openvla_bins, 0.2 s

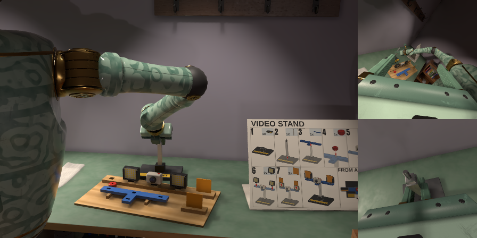R -72 87 1520, 9 45 89, 99 3 -12, 15. L -607 -195 1201, 97 4 22, 23 -13 -97, 110. Camera 626, 1 -96 -27

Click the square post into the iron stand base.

127 132 130 129 128 128 0 128 128 128 128 128 128 255
